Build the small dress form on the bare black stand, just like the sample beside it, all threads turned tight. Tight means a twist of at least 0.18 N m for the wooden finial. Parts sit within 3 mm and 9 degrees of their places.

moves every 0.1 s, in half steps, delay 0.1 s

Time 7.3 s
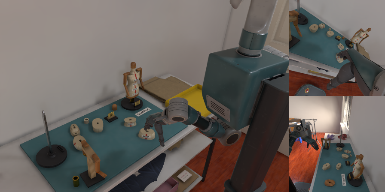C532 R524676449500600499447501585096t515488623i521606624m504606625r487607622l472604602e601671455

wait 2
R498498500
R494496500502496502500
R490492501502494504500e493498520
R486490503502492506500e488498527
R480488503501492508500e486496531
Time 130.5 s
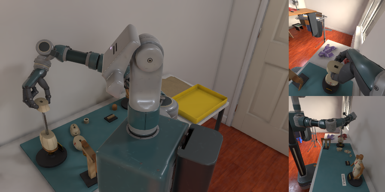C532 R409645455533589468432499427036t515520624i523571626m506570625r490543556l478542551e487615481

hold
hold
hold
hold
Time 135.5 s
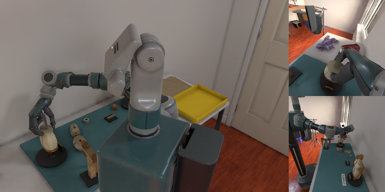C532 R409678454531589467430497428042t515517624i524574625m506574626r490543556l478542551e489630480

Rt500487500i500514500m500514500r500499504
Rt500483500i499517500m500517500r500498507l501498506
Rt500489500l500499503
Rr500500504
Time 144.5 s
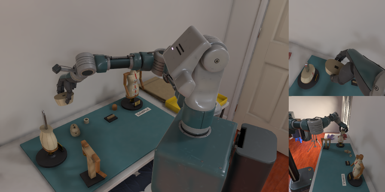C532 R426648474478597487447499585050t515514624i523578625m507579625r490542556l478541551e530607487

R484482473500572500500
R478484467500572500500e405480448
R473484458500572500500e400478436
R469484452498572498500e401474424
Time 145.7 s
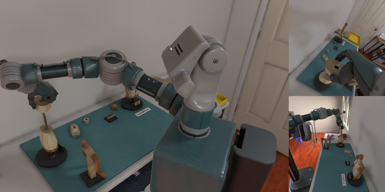C532 R410644455482597517568500574050t515514624i523578625m507580625r490542556l478541551e482595445

hold
R502498496
hold
hold
R500504498
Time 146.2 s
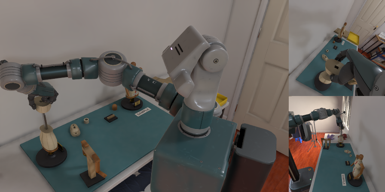C532 R410644455482597517568500573050t515514624i523578625m507580625r490542556l478541551e482596444

R500508498
R500508498502500500500
R502506496
R502506496
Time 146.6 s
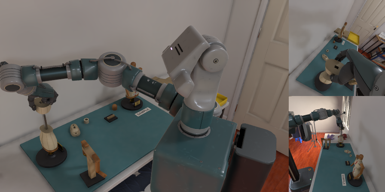C532 R409646455482597518568499573050t515514624i523578625m507580625r490542556l478541551e481597444

R502506498
R502508498
R502510496
hold
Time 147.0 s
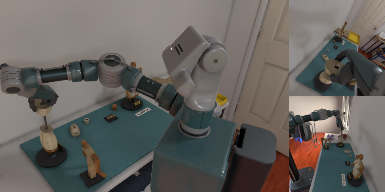C532 R410648455482597518568499573050t515514624i523578625m507580625r490542556l478541551e481598445

hold
hold
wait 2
R502506498500502502500
R502514498
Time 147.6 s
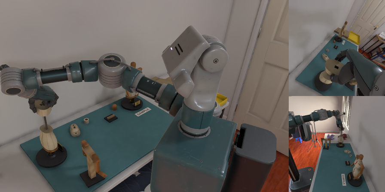C532 R410648455482597518568499573050t515514624i523578625m507580625r490542556l478541551e481598445

R502524498
R502532498
R502548498
R502560496
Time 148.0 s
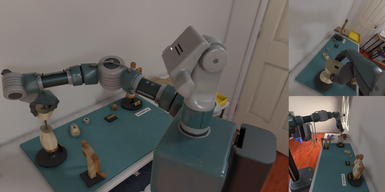C532 R410654456481597518569500573050t515514624i523578625m507580625r490542556l478541551e481601445

R502566496e492534496
R502560496e491526491
R502544496e494522494
R502528496
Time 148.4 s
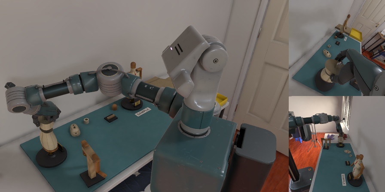C532 R410668455482597518569499573050t515514624i523578625m507580626r490542556l478541551e480607445

R502514498
hold
hold
Rt502515498i500494500m499491498r500501499
hold
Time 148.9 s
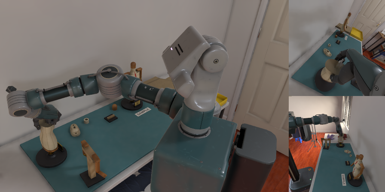C532 R410670455481597518569500573050t515514624i524578625m506580625r490542556l478541551e480609445

hold
Rt501508499i500497499m500495499
Rt499500500i500500499m501500500r500499500
Rt499499500i500501500m500501500
Rt500499500i500502500m500502500
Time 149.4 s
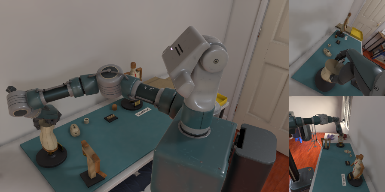C532 R410670455482597518569500573053t515512624i524580625m506581626r490542556l478541551e480609445

Rt500498500i500502500m500502500
Rt500497500i500503500m500503500
Rt500492500i500508500m500508500r500500503l500500502
Rt500488500i500513501m500513500r500499503l500499503
Rt500484500i500516500m500516499r500499507l501498506
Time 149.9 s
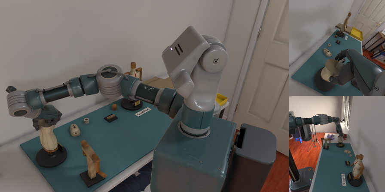C532 R410671455481597518569500573064t515507624i524585625m506587626r490541557l478541552e480609445

Rt500483499i499513501m500517500
Ri499509500m500512500l500500503
Ri500507499r500500502l500500502
Rr500500502l500500502
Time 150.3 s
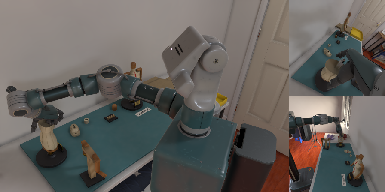C532 R410671455481597518569500573096t515488623i523603625m506606626r490540563l478540558e480609445

Rr500500502
Rr500500502
Ri500501500
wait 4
R506486498500496500500
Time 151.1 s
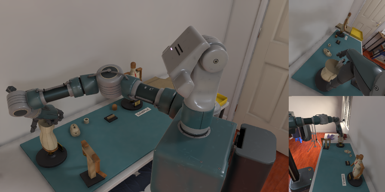C532 R410670455481597518569500573096t515488623i524604625m506606626r490540566l478539559e480609445

R512462501498486498500
R528444508496472494500
R549442515495456490500
R566460534493446488500
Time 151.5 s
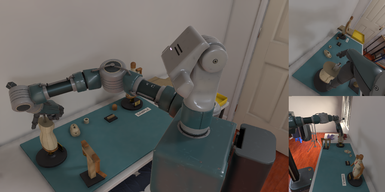C532 R413663457482597514558499582096t515488623i524604625m506606626r490540566l478539559e487602456

R573490555493444486500e590470594
R568526572495444486500e587492584
R553558583497444486500e584516573
R531582588499448486500e567536556
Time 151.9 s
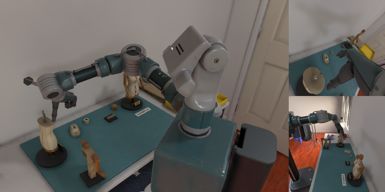C532 R428663469488599503520500598096t515488623i524604625m506606626r490540566l478539559e506599474

R511598587499452488500e544542537
R493604584501456490500
R481608581502458492500
R477608573502462492500
